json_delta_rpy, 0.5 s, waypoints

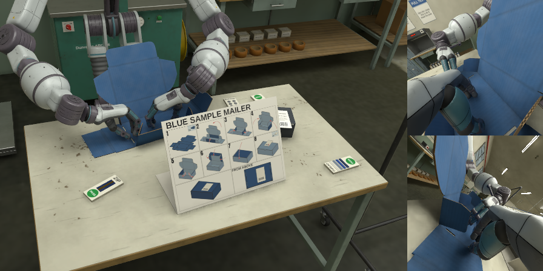R 699 -106 33, 13 45 -88, -16 89 43, 7, tips 21 44 153, 30 72 154, 6 71 154. L 648 41 24, -18 -3 -98, -1 100 -3, 62, tips 21 -17 153, 30 -95 154, 6 -105 154. Base. Camera 1907 -372 1019, -71 33 -62, 37 93 8

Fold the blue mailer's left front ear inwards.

{"right": {"position": {"x": -17.5, "y": 16.1, "z": 44.2}, "rotation": {"roll": 3.7, "pitch": 21.2, "yaw": -12.5}, "grip": 0.12, "thumb": {"thumb_x": 0.0, "thumb_y": -4.8, "thumb_z": 0.0}, "index": {"index_x": -0.1, "index_y": 4.2, "index_z": 0.8}, "middle": {"middle_x": -0.7, "middle_y": 6.5, "middle_z": 0.8}}, "left": {"position": {"x": -4.3, "y": 2.0, "z": -19.5}, "rotation": {"roll": -0.5, "pitch": 1.6, "yaw": 0.1}, "grip": 0.40, "thumb": {"thumb_x": 0.0, "thumb_y": -2.1, "thumb_z": 0.0}, "index": {"index_x": 0.0, "index_y": -2.6, "index_z": 0.0}, "middle": {"middle_x": 0.0, "middle_y": 6.0, "middle_z": 0.1}}, "base": {"forward": -0.1, "left": -0.2, "turn_left": 0.0}}
